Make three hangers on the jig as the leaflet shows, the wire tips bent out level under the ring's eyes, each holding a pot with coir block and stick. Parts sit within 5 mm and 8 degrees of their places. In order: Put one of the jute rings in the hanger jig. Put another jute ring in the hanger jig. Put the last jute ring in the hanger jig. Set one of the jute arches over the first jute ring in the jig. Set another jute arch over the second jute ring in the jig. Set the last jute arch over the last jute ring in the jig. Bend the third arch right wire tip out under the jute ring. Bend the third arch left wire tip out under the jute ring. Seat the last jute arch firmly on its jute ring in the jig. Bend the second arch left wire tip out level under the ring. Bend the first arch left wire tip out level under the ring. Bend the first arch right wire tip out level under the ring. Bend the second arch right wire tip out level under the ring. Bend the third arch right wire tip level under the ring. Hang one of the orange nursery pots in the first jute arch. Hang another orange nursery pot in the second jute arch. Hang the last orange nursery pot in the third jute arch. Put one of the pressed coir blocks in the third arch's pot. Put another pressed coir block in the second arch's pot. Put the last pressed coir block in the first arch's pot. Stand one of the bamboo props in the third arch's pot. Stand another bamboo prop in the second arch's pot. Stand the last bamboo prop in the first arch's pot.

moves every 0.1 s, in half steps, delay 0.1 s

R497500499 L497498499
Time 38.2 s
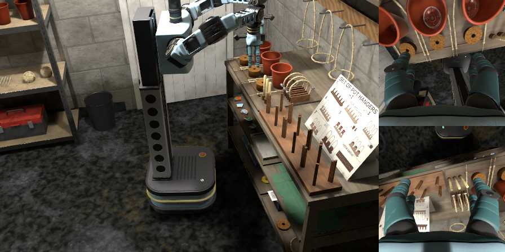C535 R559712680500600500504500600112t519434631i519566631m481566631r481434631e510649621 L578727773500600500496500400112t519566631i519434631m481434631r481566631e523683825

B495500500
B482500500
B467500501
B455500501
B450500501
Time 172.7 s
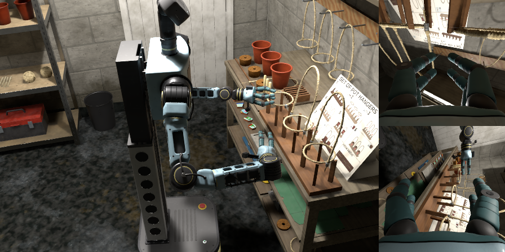C535 R552747553502538592519409537112t519434631i519566631m481566631r481434631e475721489 L577744644596499474526504596021t518519631i519481631m481481631r481519631e450743674

B489560499
B489563499
B489565499
B488565499
B489562499
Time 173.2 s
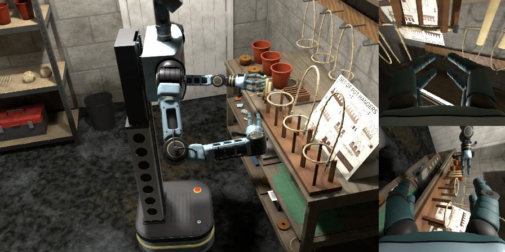C535 R545747586502538592520409537112t519434631i519566631m481566631r481434631e468721522 L571744678596499473527504596021t518519631i519481631m481481631r481519631e444743707

B490558498
B491552499
B491545499
B493537499
B495528499
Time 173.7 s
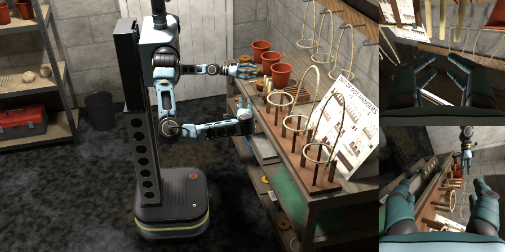C535 R539747615503539592520409537112t519434631i519566631m481566631r481434631e462721553 L565744707596499473527504596021t518519631i519481631m481481631r481519631e438743737

B497517500
hold
hold
hold
hold
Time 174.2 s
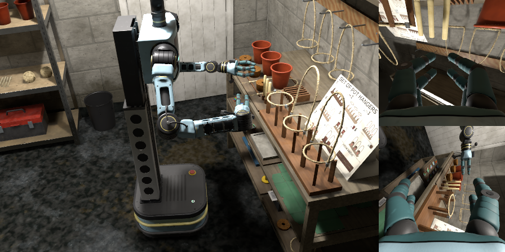C535 R538747621503538592520409537112t519434631i519566631m481566631r481434631e460721561 L564744712596499473527504596021t518519631i519481631m481481631r481519631e437743745

hold
hold
hold
hold
L503492524499500503500t500497500i500504500m500503500r500496500
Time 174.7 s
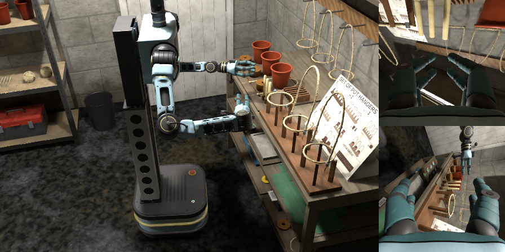C535 R538747621503538592520409537112t519434631i519566631m481566631r481434631e460721561 L564744712596499473527504596021t518519631i519481631m481481631r481519631e437743745

L506482550500498507500t500498499i500503499m500504499r500495499
L513472581500498512500t500497500i500503500m500503500r500497500
L518466601500498516500t500498500i500503500m500503500r500496499
L522460620501498521500i500501501m500501501r500500501e521488560
L522458628499496526500t500498499i500503499m500503499r500496499e529486564
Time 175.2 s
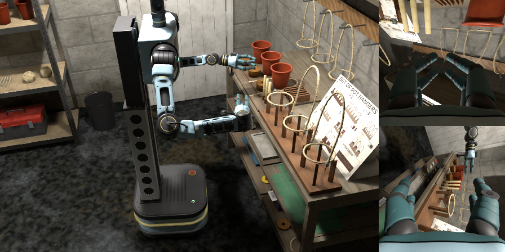C535 R538747621503538592520409537112t519434631i519566631m481566631r481434631e460721561 L567740728596507474526506596013t518515631i519485631m481485631r481514631e439742754

L522462624500494532500t500501500i500499500m500500501r500501500e536486560
L519470614500494539500t500501500i500499500m500499500r500501500e544486555
L513480590500492544500t500501501i500499501e550488542
L505492564500492547500m500499500e553490534
L500504539499492549500e556492528
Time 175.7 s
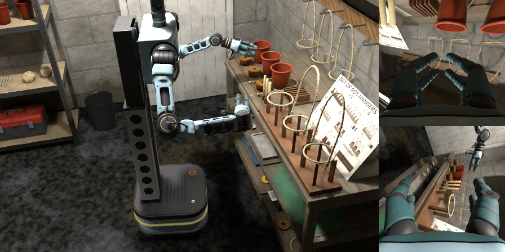C535 R538747621503538592520409537112t519434631i519566631m481566631r481434631e460721561 L571735748592530476521512597014t518515631i519485631m481485631r481515631e445739764

L498510524499492549500
L498514517500492551500
L497516515502492550500
L496516514502492550500
L496516514500494551500
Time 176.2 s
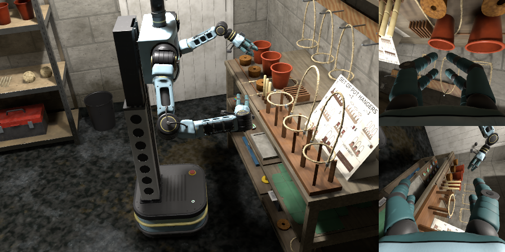C535 R538747621503538592520409537112t519434631i519566631m481566631r481434631e460721561 L571738753578560481511518598014t518515631i519485631m481485631r481515631e457737770

L497516511499494549500
L498516513499494549500
L498516513499494549500
L498516513500494551500e578472503
L498516513502494550500
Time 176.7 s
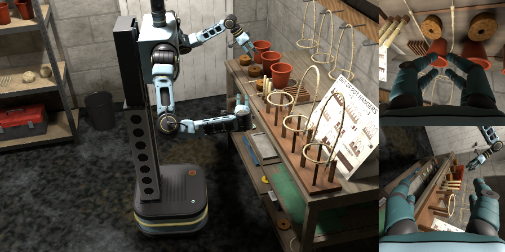C535 R538747621503538592520409537112t519434631i519566631m481566631r481434631e460721561 L570743755553583483500520598014t518515631i519485631m481485631r481515631e472731775

L499516510501494548500
L500516512501494548500
L499518510499494549500e571460495
L499518510499494549500e568450504
L497522511501494548500e561444508
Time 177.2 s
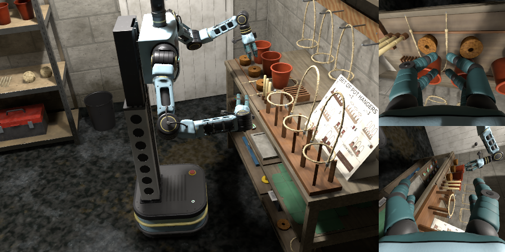C535 R538747621503538592520409537112t519434631i519566631m481566631r481434631e460721561 L570747757521597485489518598014t518515631i519485631m481485631r481515631e487725774

L498538508500494539500e546452508
L498558504501494530500e531470501
L497566499501496518500
L495560496
L495540496
